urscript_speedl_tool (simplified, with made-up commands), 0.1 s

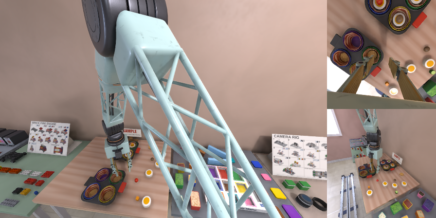R -260 658 463, -1 100 -1, 92 1 40, 60. Base. Camera 1597, 0 44 90, 100 0 0

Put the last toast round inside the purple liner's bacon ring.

speedl(in_tool([0.152, 0.187, 0.005, 0.00, 0.00, 0.00]), a=5)
rq_move(168)
set_base([0.000, 0.000, 0.00])
